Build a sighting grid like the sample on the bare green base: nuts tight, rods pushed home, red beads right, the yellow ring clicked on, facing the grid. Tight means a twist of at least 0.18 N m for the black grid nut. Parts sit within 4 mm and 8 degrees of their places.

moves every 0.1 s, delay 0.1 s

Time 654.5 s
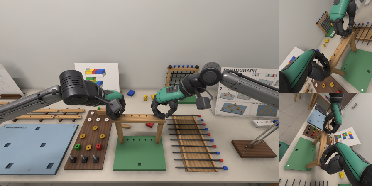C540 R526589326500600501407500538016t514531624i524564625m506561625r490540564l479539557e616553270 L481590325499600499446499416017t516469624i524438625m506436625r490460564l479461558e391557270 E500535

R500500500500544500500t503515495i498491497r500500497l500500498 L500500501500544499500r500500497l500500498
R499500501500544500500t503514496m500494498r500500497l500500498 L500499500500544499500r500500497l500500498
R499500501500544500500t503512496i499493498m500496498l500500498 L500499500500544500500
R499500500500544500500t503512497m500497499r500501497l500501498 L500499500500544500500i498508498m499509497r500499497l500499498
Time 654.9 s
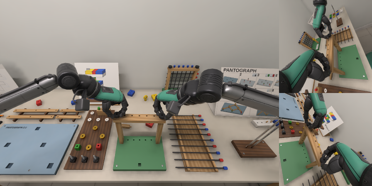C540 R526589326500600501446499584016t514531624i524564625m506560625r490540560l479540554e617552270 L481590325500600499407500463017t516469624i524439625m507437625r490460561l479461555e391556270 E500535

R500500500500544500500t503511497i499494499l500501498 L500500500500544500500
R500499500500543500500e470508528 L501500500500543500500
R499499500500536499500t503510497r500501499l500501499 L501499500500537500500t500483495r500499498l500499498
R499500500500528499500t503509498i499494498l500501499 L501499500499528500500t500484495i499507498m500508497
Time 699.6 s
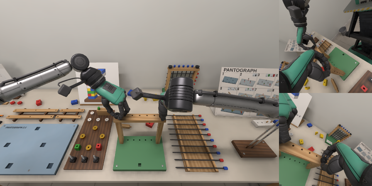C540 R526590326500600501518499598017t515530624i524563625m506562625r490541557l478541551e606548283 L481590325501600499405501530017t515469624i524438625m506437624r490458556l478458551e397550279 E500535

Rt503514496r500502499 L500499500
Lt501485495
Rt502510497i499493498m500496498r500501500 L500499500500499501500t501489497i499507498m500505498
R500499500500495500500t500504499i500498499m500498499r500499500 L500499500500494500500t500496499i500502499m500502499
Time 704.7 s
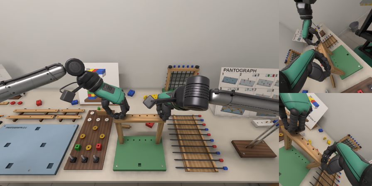C540 R526590326499600501488499599017t515531624i523562625m506564625r490541557l478541552e613546276 L481590325500600499400500510018t515470624i524437625m506438624r490459557l479460552e393548276 E500535

R500499500500524499500 L500499499501526499500t500491497i499506498
R500499500500514499500 L500499499501514500500t500489497m500504499
R500499499 Lt500488497i499507499l500499500
Li499508498m500505498
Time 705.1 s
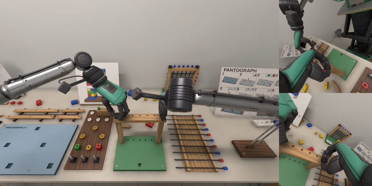C540 R526590326500600501517499599017t515531624i524562625m506564625r490542556l478542551e606547283 L481590325501600500408501539018t515470624i524436625m506438625r490458556l478459551e399550281 E500535

L500499499500500500500t500488497
Lt500489497
hold
Lt500490497i499507498m499504499
hold
Li499506498
Lt501491498
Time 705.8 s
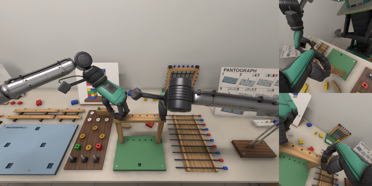C540 R526590326500600501517499599017t515531624i524562625m506564625r490542556l478542551e605547284 L481590325501600500408501539018t515470624i524437625m506438625r490457556l478458551e399550282 E500535

Lm500503499
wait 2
R500499499500495500500t501509498i499496499m500495499 L500500500500495500500t500495499i499503499m500502499e497497498
R500498499500488500500t499500500i500499500m500499500 L500500500500487500500t500500499i500501500m500501500e491494493
R500498499500476500500t500499500i500501500m500501500 L500498500500473500500t500501500i500499500m500499500
R500498499500465501500t500499500i500502500m500502500 L500497499500462500500t500501500i500498500m500498500
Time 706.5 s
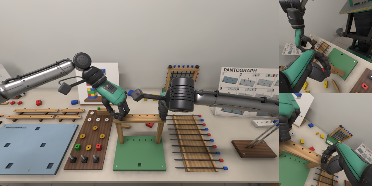C540 R526590326500600501509499600018t515530624i524563625m506564625r490542556l478542551e607547282 L481591325501600500405501532019t515471624i524437625m506438625r490457556l478458551e398548280 E500535

R500497499500459501500t500499500i500503500m500503500e526491473 L500497499500456500500t500502500i500497500m500497500
R500497499500457500500t500498500i500503500m500503500 L500498499500455500500t500502500i500497500m500497500
R501498500500457500500t500493500i500506500m500505500r500500503l501498502 L500499499500454500500t501506500i500493500m500493500r500500503l501502502
R500500500500457501500i500506500r500499504l500499503 L500500500499454499500r500501504l501502503
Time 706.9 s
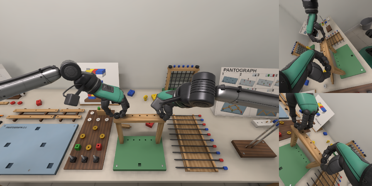C540 R526589326501600501457500590023t515528624i524566625m506567625r490542556l478542551e616544273 L481590326500600500403500475024t514474624i524434626m506435625r490457556l478458551e390546273 E500535

R500500501500458501500m501503500r500498508l501498506 L500499500500454499500r500502507l501502506
R501500501500458501500l500499504 L500499500500454500500t500501500l500501505
R500499501500457501500 L500499500500453500500r500500504l500501503
R500500500500457500500r500500502l500500502 L500500500500453500500r500500502l500500502e517502521
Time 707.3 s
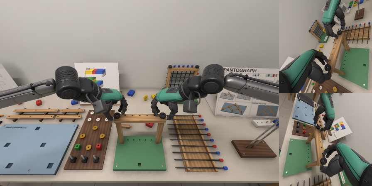C540 R526589326501600501414500551034t515522624i524571625m506571625r490540563l479540556e618544270 L481590325500600499438499422035t515478624i524428625m506429625r490459563l479461556e388545270 E500535

R500501500500457500500r500500502 L500501500500453501500m501500500r500500502l500500502
R500501500500459500500 L500501500500455501500
R500502500500465500500l500500501e483503519 L500502500500462501500
R500502500500473500500 L500503500500471501500r500500501
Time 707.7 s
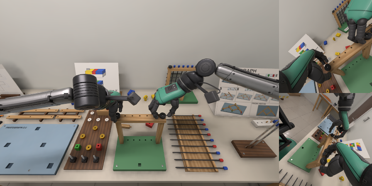C540 R526589326500600501400500494034t515522624i524572625m507571625r490540566l478540558e613547276 L481590325501600499498499400035t515478624i524428625m506429625r490459565l478461559e396547280 E500535

R500501500500485500500l500500501 L500502499500483501500
R500500500500494500500 L500501499
hold
Rl501499501
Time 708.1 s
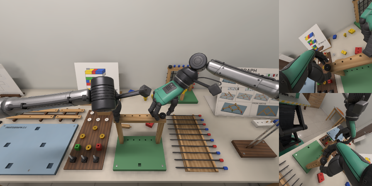C540 R526590326500600501405500469035t515522624i524572625m507571625r490540566l478540559e609547280 L481590325500600500525500403035t515478624i524428625m507429625r490459566l478461559e403549285 E500535

hold
hold
R500500500 L500500500
hold
R500500500 L500500500
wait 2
R500500499500502500500t500504500i500496500m500495500 L500500500499502500500t500496500i499505500m500505500
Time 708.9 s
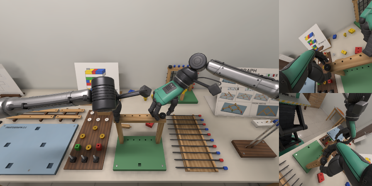C540 R526590326500600501405500469035t515522624i524572625m507571625r490540566l479539560e609547281 L481591325500600500525500403035t515478624i524428625m507429625r490459566l478461559e403549285 E500535

R500500499500504500500 L500500500499503500500
R500500499500504500500t500504500i500496500m500495500 L500500500500503500500t500496500i500505500m500505500
R500500500500504500500t500504500i500495500m500495500 L500500499500503500500t500496500i500505500m500505500
R500500500500507500500m500496500 L500500499500507500500i500505500m500504500e494495496
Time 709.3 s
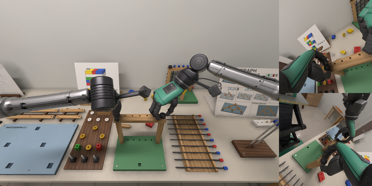C540 R526590326500600501404500473026t515526624i524567625m506566625r490540566l479539560e610547280 L481591325500600499521499402026t515474624i524433625m507434625r490459566l478461559e402549285 E500535

R500500500500511500500t500503500i500495500 L500499500500513500500t500497500
R500499499500519500500t500501500m500499500 L500499500500521500500t500499500m499500500
R500499499500526500500t501506499m500497499r500500499l500500499 L500499500500528499500t500494499i500503499m499503499r500500499
R500500499500532500500t501512496i499496498m499494497r500500497l500500497 L500499500500535499500t501486496i499507498m499507497r500500497l501499498
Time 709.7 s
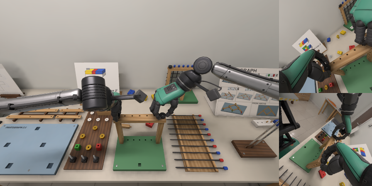C540 R526590326500600501400500493021t515527624i524563625m507564626r490540566l479539560e612546277 L481591325499600499499499400021t516472624i524437626m506436625r490459566l478461559e398547281 E500535

R500500500500536500500t502517495i498494497m499491496l501500497 L500500500500540500500t501481494i499509497m500510496
R500499500500538500500r500500497 L500500500500542500500r500500497l501499497
R500499500501538500500t502516495i499492498m500489496r500500497l501501497e509492489 L499499500500542499500t500482494i499510497m500510496r500500497e485492482
R499499499500538501500t502517495 L499499501500542499500l500500498
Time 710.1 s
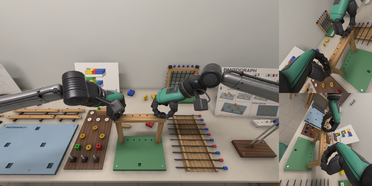C540 R526590326500600501409500542017t515530623i523562624m506563625r490540563l479539557e618545271 L481591325499600499446499416017t516470624i524438625m506437625r490459563l479460557e390546273 E500535

R500499500500539501500r500500497 L499499501500542499500i498509497r500500497l500500498
R500499500500539500500m499489496r500500497l500500498 L500499500500542499500t499484495i498508497l500500498
R500499500500539500500l500500498 L500499500500542499500t499485496i498507498m500509497r499500497l500499498
R500499501500539500500t501515496i498494498r500501497l500500498 L500499501500542499500t499486496m500508497l500499498
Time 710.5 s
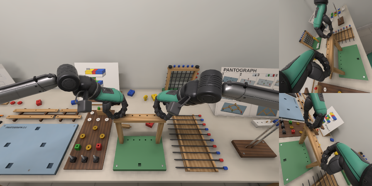C540 R526590326500600501444499583017t515531624i524561625m506563625r490540559l479540554e618543270 L481591325500600500409500460017t516470624i524439625m506437625r491459560l479460554e388544271 E500535

R500499501500539500500t501514496m500490496l500501498e482502522 L500499500500542500500t499487496i499507498r500499497l500499498
R500499500500539500500t500513496 L500499500500542500500t499488496i499506498r500499498l500499498
R500499500500538499500i499495498m500491496r499501499 L500499500500541500500t498491498i499505499m500506498
R500499500500532499500t500513496l500501499 L500499500500535500500t498494498i499503499m500505498r500499499e521502520
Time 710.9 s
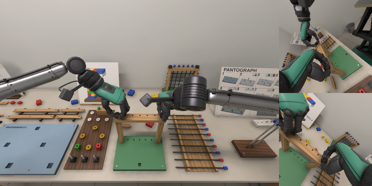C540 R526590326499600501495499600017t515530624i523561625m506563625r490541557l479541552e612545278 L481590325500600500401500517017t516470624i524439625m506437625r490459557l478458552e394547277 E500535

R500499500500524500500i500496499r500502499 L500499499500526500500
R500499499500513500500 L500499499500515500500i500503499r500498499
Lm500504498
Lt499491498m500505498
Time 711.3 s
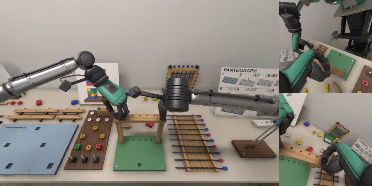C540 R526590326500600501524499597017t515530624i524561625m506563625r490542556l478542551e604547285 L481591325501600500412501547018t515471624i523439625m506437625r490457556l478458551e401548283 E500535

Lt499490498i499504499
Rt501512497r499501500 Lt499489497m500506498
Rm499492497
Rt501511497 Lt499490498
Ri499497499 Lt499492498
Lm500506498
Lt499493498i500503499m500505498
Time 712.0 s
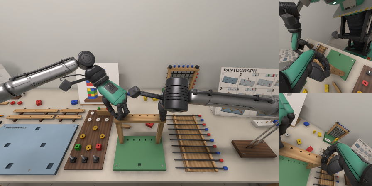C540 R526590326500600501524499597017t514530624i524561625m506563625r490543556l478542551e604547285 L481591325501600500412501547018t515471624i523439625m506437625r490457556l478458551e401548284 E500535

hold
Lr500500501
R500499500500498500500t500506499i500498500m500496499 L500500500500497500500t499497499i500501499m500502499
R500499500500493500500t499500500i500499500m500499500 L500500500500492500500t500499500i499500500m500501500r500500499
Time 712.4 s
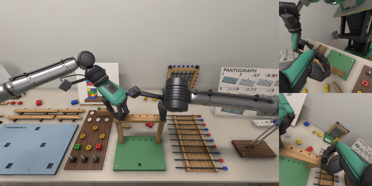C540 R526590326500600501524499597017t515530624i523561625m506563625r490543556l478542551e604547285 L481591325501600500412501547018t515471624i524439625m507437625r490457556l478458551e401548283 E500535

R500499499500482500500t500499500i500501500m500501500 L500499500500480500500t500501500i500499500m500499500r500500499
R500498499500469500500t500499500i500502500m500502500 L500498500500465500500t500501500i500498500m500498500
R501497499500460500500t500498500i500503500m500503500e528491473 L500498499500455500500t500502500i500497500m500498500e474491475
R501497499500456500500t500498500i500503500m500503500 L500497498500451500500t500503500i500497500m500497500
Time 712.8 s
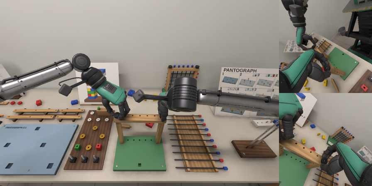C540 R526590326500600501500499600021t515528624i524563625m506564626r490543556l478542551e609546280 L481591326500600500402500521021t515473624i524438625m507435626r490457556l478458551e396548279 E500535

R500498499500455501500t500493500i500508500m500507500r500498503l500499503 L500497499500451500500t500506500i500492500m500493499r500502504l501502502
R500499500500455501500t500495500r500499503 L500499500500451500500t500505500i500493500m500494500l500501503
R500499501500455501500r500498507l501498506 L500500500500450500500t500503500r500502507l501502506
R500499501500456501500m501501499 L500500500500450500500l500500504
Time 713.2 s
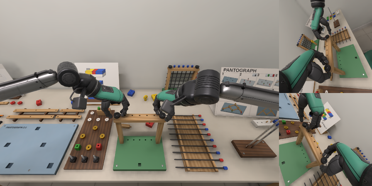C540 R526589326501600501441500581033t515523624i524570625m506571626r490542558l478541553e618543271 L481590325499600499411499455033t515478624i524431625m507429625r490458558l478460553e388544271 E500535

R500499500500456501500r500500504l500500503 L500499500500450500500l500501502
R500500500500456501500r500500502l500500502e493501509 L500500500500450500500r500500502l500500502e515502519
R500500501500455501500r500500502l500500502 L501501500500450500500r500500502
R500500501500455500500 L500501501500449501500
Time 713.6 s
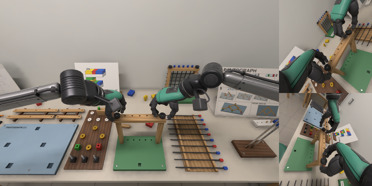C540 R526589326500600501405500532035t514522624i524572625m507572625r490541564l478540557e617544272 L481590325500600499461499408035t515478624i524429625m507428626r490459563l478460557e390544274 E500535

R500502500500460500500 L500502500500454501500r500500502l500500501e533506532
R500502500500467500500r500499501l501500501 L500502500500463501500l500500501
R500502500500478500500 L500502500500475501500
R499500499500490500500
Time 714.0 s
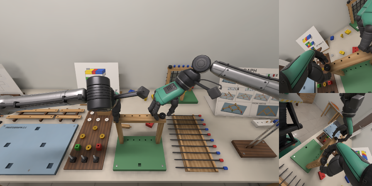C540 R526590326500600501403500477035t514521624i524572625m507572625r490541565l478539559e610546279 L481591325501600499523499403035t515478624i524429625m507428626r490459565l478460559e402546285 E500535

L499500499l501501501
R500499499500500500500 L499500499500500501500
hold
hold
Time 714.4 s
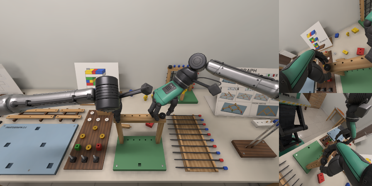C540 R526590326500600501405500468035t514521624i524572625m507572625r490540566l479539560e609547281 L481591325500600499533499405035t515478624i524429625m507428626r490459566l479461560e404547287 E500535

hold
hold
R500500501
hold
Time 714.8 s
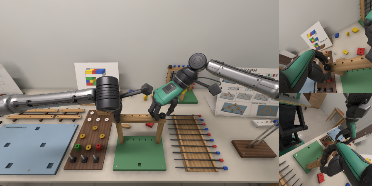C540 R526590326500600501405500468035t514521624i524572625m507572625r490540566l479539560e609547281 L481591325500600499533500405035t515478624i524429625m507428626r490459566l479461560e405547287 E500535

hold
hold
R500500500500501500500t501505500i500495500m500496500 L500499500499501500500t500495500i500504500m500506500
R501500500500502500500 L500499499499503500500
R501500500500503500500i500495500m500496500 L500499500500503500500t500495500i500504500m500506499
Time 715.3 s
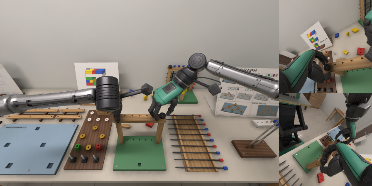C540 R526590326500600501405500468034t515522624i524571625m507571625r490540566l479539560e609547281 L481591325500600499532499405034t515478624i524429625m507429626r490459566l479461560e405547287 E500535

R500500500500504500500t500504500i500495500m500496500 L500500500500504500500t500496500i500504500m500505499
R500500500500507500500t500504500i500495500m500496500 L500500500500507500500t500496500i500504500m500504500
R500500500500511500500t500504500m500496500 L500500500500512500500t500496500i500504500
R500499499501519500500i500498500m500499500e511495489 L500500499500521500500t500497499i500501500m500501500
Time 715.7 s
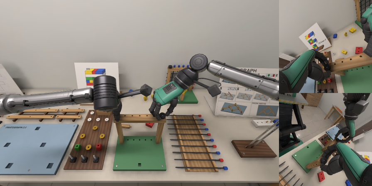C540 R526590326500600501403500474022t515528624i524565626m507566625r490540566l479539560e610547280 L481591325500600499526499403022t515472624i524435625m507436625r490459566l479461560e403547286 E500535

R500500499500527500500t501510497i499495498m500497498r500500498l500500498 L500500499500529500500t501492497i499502499m499503498r500500498l500500498
R500500499500535500500t502517495i498492497m499494497r500500497 L500500499500536499500t501487496i499505498m499505497r500500497
R499500499500539500500t503518494i498491497m499493497l501500497 L500500500500540499500t501485496i499507498m499506497l501500497e473493473
R499499499501540500500t504518494i498489497m499492498r500500497 L500499500500542499500t501485495i499508497m500506497r499500497l501500497
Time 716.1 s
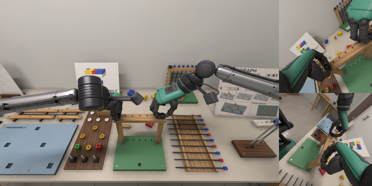C540 R526590327500600501400500510018t514530624i524564625m506563624r490540564l479539558e615545274 L481591325499600499488498401018t516469623i523435625m506438625r491459564l479461558e395546279 E500535

R499499499500540501500m500493498r500500497l501501497 L500499500500543499500t501485495i499509497m500506497r499500497
R500499499500541501500 L500499500500543499500t501483495i499510497m500508497l500500497
R500499500500541500500r500500497l500500498e500496501 L500499501501543499500r500500497
R499499500500541500500m500494498r500501497l500500498 L500499501501543499500l500500498
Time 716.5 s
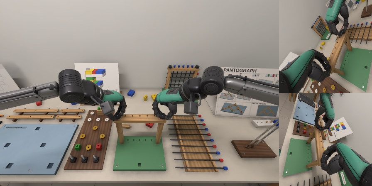C540 R526590326500600501421499562017t514531624i523563625m506562624r490540561l479540555e619543269 L481591325500600498434499425017t515469623i523436625m506438624r490460561l479461555e388544271 E500535

R499499501500541500500t503516495i499490497m500495498l500500498 L500499501501543499500r500499497l500499498
R499500500500541500500r500501497l500501498 L500499500500543500500
R500499501500541499500t503515496i499491497l500501498 L501499500500543500500
R500499500500542499500t503514496m500495498r500501498e474503529 L501499499500543500500r500499498l500499499
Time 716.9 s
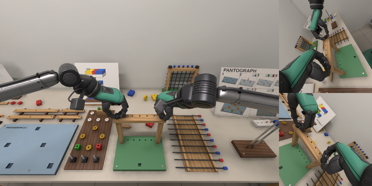C540 R526590326499600501467499595017t514531624i524563625m506562624r490541558l479540553e616544274 L481591326500600500403500475016t515469624i524436625m506439624r490459558l479460553e390545272 E500535

R500499501500541499500t504513496l500501499 L501499499500542500500e521503523
R500499500500534499500m500496498r500502499 L500499499500536500500
R500499500500526499500i498492498 L500499500500527500500t500483494r500499499l500499499
R500499500500515499500 L500499499500515500500
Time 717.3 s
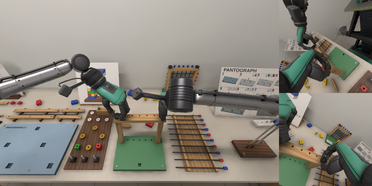C540 R526590326499600501521499598017t514530624i524563625m506562624r490542556l478542551e605545284 L481591325500600500405500531016t515469624i524436625m506439624r490458556l478459552e397546281 E500535

R500499499t503512497i499493498m500497499r499501500 L500499499500506500500
Rt503509498i499493498
hold
Rm499498499
